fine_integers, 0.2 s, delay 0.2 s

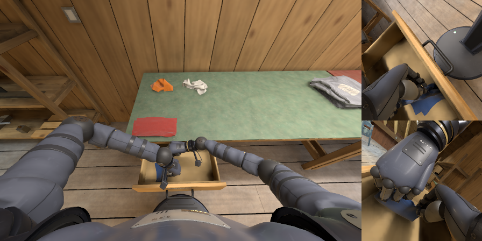R 405 73 750, -2 47 -88, -2 88 47, 0, tips 15 38 125, 20 52 126, 4 51 126, -13 47 122, -28 49 110. L 300 71 750, -1 47 -88, -2 88 47, 0, tips 14 -41 125, 20 -53 126, 4 -52 125, -12 -48 122, -28 -49 109. Base. Head 0 52. Camera 125 0 1453, 62 0 -79, 0 -100 0
40498,7290,74958,370,-30367,-7634,0,1497,3791,12456,2020,5248,12615,406,5090,12583,-1266,4696,12155,-2787,4928,10960,30008,7112,75020,395,-30403,-7668,0,1368,-4073,12477,2047,-5334,12603,386,-5192,12508,-1236,-4809,12229,-2760,-4889,10947,0,0,0,5,9069

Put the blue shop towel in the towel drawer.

40610,6880,74342,383,-30381,-7621,0,1916,7293,10638,1937,3097,11618,439,4084,12034,-1264,4641,12153,-2787,4999,10955,30118,6579,74394,419,-30403,-7637,0,1961,-7646,10587,1898,-3285,11604,471,-4256,12007,-1216,-4712,12188,-2748,-4972,10945,4,0,-1,-1,9068
